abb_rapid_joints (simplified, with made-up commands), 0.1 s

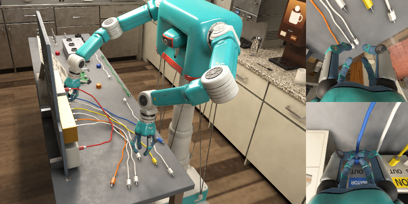R joints 61 29 -78 51 69 -55 -6, 594 -228 69, 24 1 -97, 68 71 17, 12, tips 0 -11 121, 10 0 122, 0 15 123, -16 0 123. L joints 59 68 -90 113 56 -67 70, 400 360 131, 16 18 -97, -99 -2 -17, 37, tips 0 25 123, 25 0 123, 0 -25 123, -25 0 123. Torso joints 640. Base. Camera 743 1141 881, -37 -77 -52, -92 39 6
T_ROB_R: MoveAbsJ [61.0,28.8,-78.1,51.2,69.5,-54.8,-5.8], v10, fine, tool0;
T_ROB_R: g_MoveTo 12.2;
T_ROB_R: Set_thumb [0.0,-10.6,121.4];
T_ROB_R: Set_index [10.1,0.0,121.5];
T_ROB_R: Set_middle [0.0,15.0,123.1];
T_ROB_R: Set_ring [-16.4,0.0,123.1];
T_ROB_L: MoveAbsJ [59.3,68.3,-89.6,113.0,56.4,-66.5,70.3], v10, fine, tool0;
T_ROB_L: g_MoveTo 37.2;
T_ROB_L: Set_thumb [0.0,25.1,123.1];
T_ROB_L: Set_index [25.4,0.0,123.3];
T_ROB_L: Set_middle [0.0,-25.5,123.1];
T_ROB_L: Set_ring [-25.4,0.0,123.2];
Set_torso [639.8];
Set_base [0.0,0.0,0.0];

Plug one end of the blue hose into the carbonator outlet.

T_ROB_R: MoveAbsJ [61.2,27.9,-77.8,49.2,70.0,-54.7,-7.2], v80, fine, tool0;
T_ROB_R: g_MoveTo 0.0;
T_ROB_R: Set_thumb [0.0,12.1,104.6];
T_ROB_R: Set_index [-21.7,0.0,93.8];
T_ROB_R: Set_middle [0.0,-21.0,93.1];
T_ROB_R: Set_ring [19.6,0.0,94.1];
T_ROB_L: MoveAbsJ [59.3,68.3,-89.6,112.8,56.5,-66.5,70.2], v10, fine, tool0;
T_ROB_L: g_MoveTo 37.6;
T_ROB_L: Set_thumb [0.0,25.3,123.8];
T_ROB_L: Set_index [25.3,0.0,123.4];
T_ROB_L: Set_middle [0.0,-25.3,123.9];
T_ROB_L: Set_ring [-26.0,0.0,123.7];
